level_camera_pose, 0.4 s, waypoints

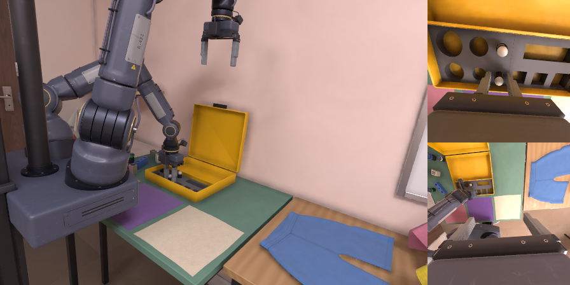R 12 -35 877, 0 100 0, 80 0 -60, 110. L -156 463 1022, 0 100 0, 80 0 -60, 34. Base. Camera 502, 2 27 96, 100 -8 0
R503491469500600500580500440110 L461616506500600500580500440034 B500500500

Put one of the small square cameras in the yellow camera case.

L460607506500600500580500440046
